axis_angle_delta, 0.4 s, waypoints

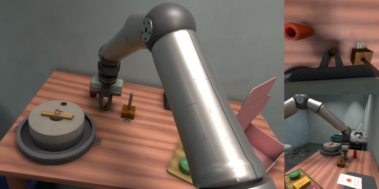R 620 269 815, 0 0 -100, 5 -100 0, 19. Camera -54 196 1363, 82 -7 -56, 4 -98 18

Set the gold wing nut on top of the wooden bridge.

position: -0.2 0.1 2.9; gripper: 0.0
